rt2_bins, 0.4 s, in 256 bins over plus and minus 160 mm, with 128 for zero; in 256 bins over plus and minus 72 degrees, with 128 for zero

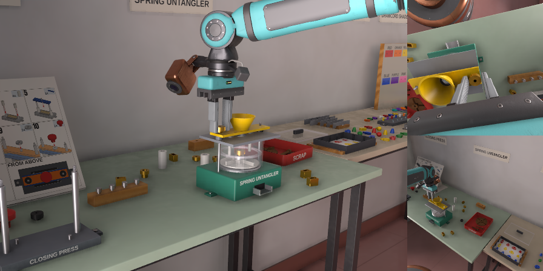R 547 200 168, 0 0 -100, 0 100 0, 31. Camera -207 982 396, 70 -68 -23, -69 -72 2

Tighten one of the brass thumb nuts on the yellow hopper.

0 128 128 128 128 128 206 184
